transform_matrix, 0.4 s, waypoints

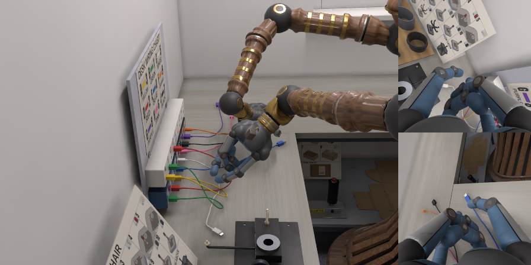R 542 -114 89, -47 -56 -68, 44 52 -73, 0, tips 0 27 136, 22 0 179, 0 -26 93, -23 1 179. L 672 414 243, 68 38 -63, 55 31 77, 0, tips 0 -27 136, 17 0 179, 0 26 93, -17 0 179. Base. Camera 508 1443 962, 17 -86 -49, -98 -17 -6
right matrix: -0.763 0.441 -0.473 0.542 0.647 0.515 -0.562 -0.114 -0.004 -0.735 -0.678 0.089; gripper: 0.000; thumb: 0.000 0.027 0.136; index: 0.022 0.000 0.179; middle: 0.000 -0.026 0.093; ring: -0.023 0.001 0.179
left matrix: -0.491 0.550 0.675 0.672 0.871 0.312 0.379 0.414 -0.002 0.774 -0.633 0.243; gripper: 0.000; thumb: 0.000 -0.027 0.136; index: 0.017 0.000 0.179; middle: 0.000 0.026 0.093; ring: -0.017 0.000 0.179
base: 0.000 0.000 0.000

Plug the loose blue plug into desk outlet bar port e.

right matrix: -0.763 0.444 -0.470 0.542 0.647 0.521 -0.557 -0.114 -0.003 -0.729 -0.685 0.051; thumb: 0.000 0.035 0.121; index: 0.022 0.000 0.178; middle: 0.000 -0.025 0.110
left matrix: -0.491 0.550 0.675 0.673 0.871 0.312 0.380 0.414 -0.001 0.774 -0.633 0.243; thumb: 0.000 -0.034 0.122; index: 0.018 -0.001 0.178; middle: 0.000 0.024 0.109
